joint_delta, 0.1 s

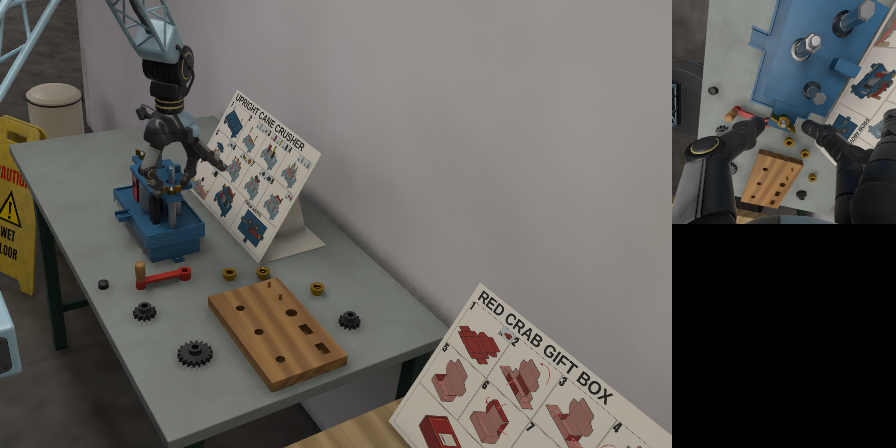R joints -37 45 5 95 -5 39 27, 607 458 193, 1 0 -100, 95 30 1, 49, tips 0 -38 176, 30 125 157, 0 34 178, -30 123 159. Torso joints 596. Base. Camera 86 -879 973, 51 69 -52, 83 -54 10

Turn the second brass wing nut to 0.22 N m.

R501500500499500501499501t500500500i500500500m500500500r500503497 B500500500
